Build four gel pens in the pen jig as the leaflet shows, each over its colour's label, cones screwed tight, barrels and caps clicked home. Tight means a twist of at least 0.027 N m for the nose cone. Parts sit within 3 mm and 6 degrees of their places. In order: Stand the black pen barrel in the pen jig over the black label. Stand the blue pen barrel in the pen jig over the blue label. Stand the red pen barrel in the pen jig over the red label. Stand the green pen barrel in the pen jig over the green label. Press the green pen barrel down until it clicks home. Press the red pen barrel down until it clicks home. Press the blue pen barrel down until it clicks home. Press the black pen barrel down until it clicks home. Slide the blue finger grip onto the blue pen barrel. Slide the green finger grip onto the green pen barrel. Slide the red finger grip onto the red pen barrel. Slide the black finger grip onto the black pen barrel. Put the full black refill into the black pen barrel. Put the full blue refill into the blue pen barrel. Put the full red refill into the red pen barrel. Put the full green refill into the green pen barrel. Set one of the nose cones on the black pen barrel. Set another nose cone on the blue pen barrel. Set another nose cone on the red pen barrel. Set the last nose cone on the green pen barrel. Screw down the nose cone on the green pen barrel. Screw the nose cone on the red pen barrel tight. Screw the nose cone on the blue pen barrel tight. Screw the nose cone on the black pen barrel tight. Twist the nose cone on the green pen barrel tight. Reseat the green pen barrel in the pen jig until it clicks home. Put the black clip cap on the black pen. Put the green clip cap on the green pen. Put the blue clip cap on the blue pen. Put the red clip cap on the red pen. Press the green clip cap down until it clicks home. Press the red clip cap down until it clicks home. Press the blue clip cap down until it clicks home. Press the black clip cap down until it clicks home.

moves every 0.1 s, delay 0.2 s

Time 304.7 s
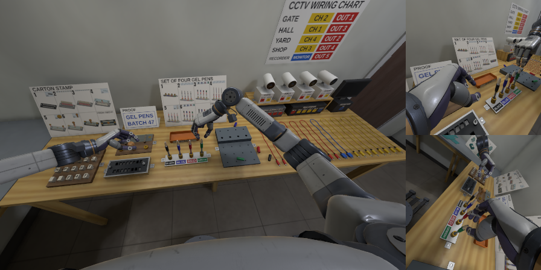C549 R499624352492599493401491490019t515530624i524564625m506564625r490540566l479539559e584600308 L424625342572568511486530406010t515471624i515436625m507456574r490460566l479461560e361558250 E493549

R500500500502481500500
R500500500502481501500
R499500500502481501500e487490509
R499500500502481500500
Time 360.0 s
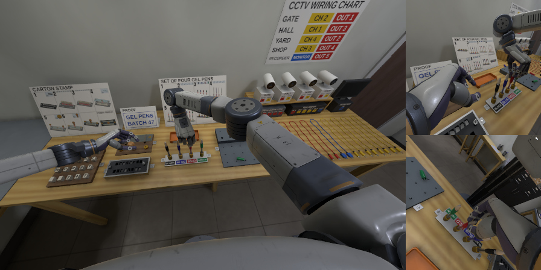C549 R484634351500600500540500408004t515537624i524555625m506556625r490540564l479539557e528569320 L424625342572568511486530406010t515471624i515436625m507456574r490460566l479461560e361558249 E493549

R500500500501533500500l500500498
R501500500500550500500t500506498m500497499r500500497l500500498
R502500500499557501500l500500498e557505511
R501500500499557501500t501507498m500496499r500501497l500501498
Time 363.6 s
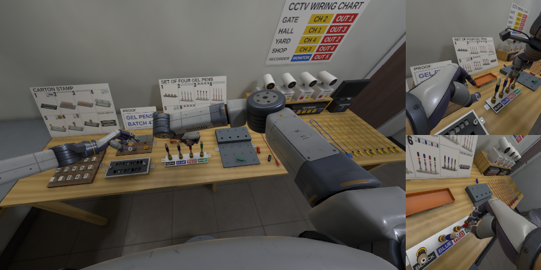C549 R484635350500600500577500564004t515537624i524555625m506556625r490543556l478542551e544566324 L424626342572568511486530406010t515471624i515436625m507456574r490460566l479461560e361558250 E493549

Rt500496500i500505500m500505500
Rm500503500
Ri500504500m500502500r500499502l500499502
Rr500497504l500499503
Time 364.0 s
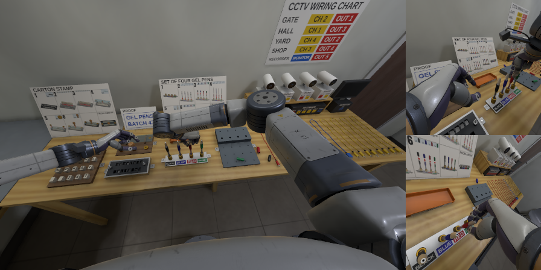C549 R484635350500600500577500564013t514533624i524560625m506561625r490543556l478542551e543566324 L424626342572568511486530406010t515471624i515436625m507456574r490460566l479461560e361558250 E493549

Rt500499500m500501501r500497505l501498506
Rr500499506l501499504
R500500500500492500500l500500503
R500500500500471500500r500501503l500500502
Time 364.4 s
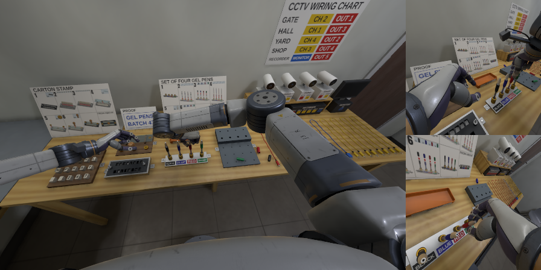C549 R484635350500600500577500564016t515532624i524562625m506562626r490540562l478540556e543566324 L424626342572568511486530406010t515471624i515436625m507456574r490460566l479461560e361558250 E493549

R501499501500452500500m500501500r500500502e535481504
R502499500500444500500r500500502
R502499500500443500500l501500501e547481501
R501501499500443500500e548485497
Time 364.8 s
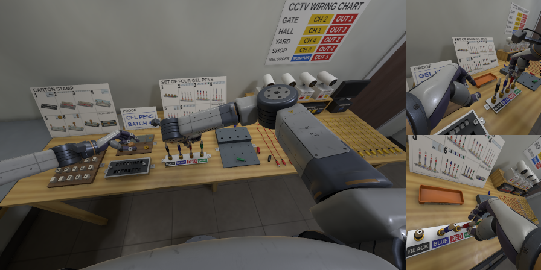C549 R484636350500600500541500591016t515531624i524563625m506563626r490540565l478540558e551563325 L424626342572568511487530406010t515471624i515436625m507456574r490460566l479461560e361559250 E493549

R501500500500442500500e547484494
R501499500500443501500l500499501
R501499500500447501500e530484493
R501499501500458501500
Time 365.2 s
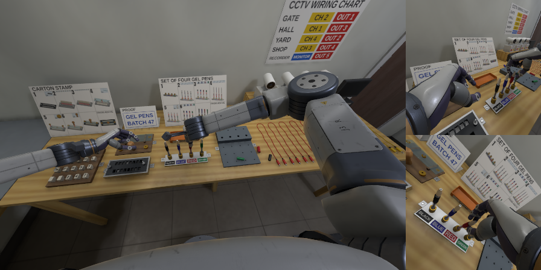C549 R484634350501600500454500589016t515531624i524563625m506563626r490540566l479539559e573552324 L424624342572568511486530406010t515471624i515436625m507456574r490460566l479461560e361557249 E493549

R500499501500467501500e503476497
R500500501499471501500
R499499501499473500500
R499499502500476500500e495492500
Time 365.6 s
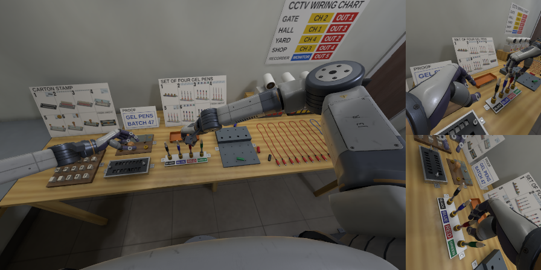C549 R485634350500600500416500554016t515531624i524563625m506563626r490540566l479539560e575544322 L424625342572568511486530406010t515471624i515436625m507456574r490460566l479461560e361558250 E493549

R500499502501478500500e508517501
R501500501500479501500e520537500
R501501501500479500500e518542499
R501501501500478500500e512543498
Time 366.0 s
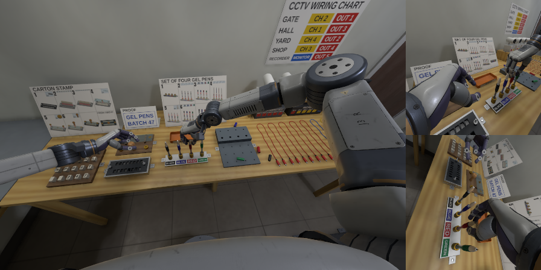C549 R484634351501600500404500528016t515531624i524563625m506563626r490540566l479539560e575544322 L424625342572568511486530406010t515471624i515436625m507456574r490460566l479461560e361558250 E493549

R499500500500471500500e503549498
R499500500500461500500e491554498
R500501500500453500500
R501501501500448500500
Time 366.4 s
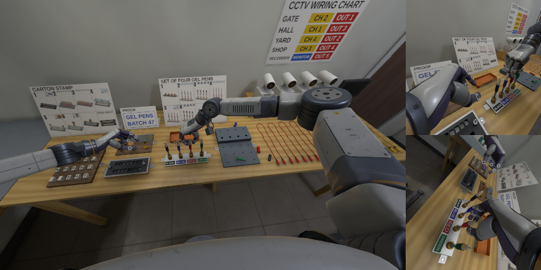C549 R484634351500600500400500492016t515531624i524563625m506563626r490540566l479539560e580562322 L424625342572568511486530406010t515471624i515436625m507456574r490460566l479461560e361558250 E493549

R499499501500444500500
R498500500500442500500
R498500500501442499500
R498500500501442499500e431491498
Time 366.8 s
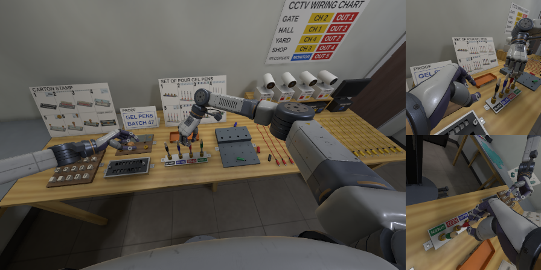C549 R484634351499600500432499427017t515531624i524563625m506563626r490540566l479539560e565574323 L424625342572568511486530406010t515471624i515436625m507456574r490460566l479461560e361558249 E493549

R499499500501443498500
R499499501501442498500
R499499501501451498500
R500498501501471499500
